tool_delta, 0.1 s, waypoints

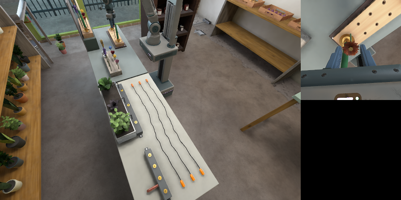R -365 665 1363, 1 100 1, 18 -1 98, 42. Base. Camera 873, 3 83 55, 100 -4 0

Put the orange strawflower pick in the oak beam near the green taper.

R495547501500501500499 B500500500
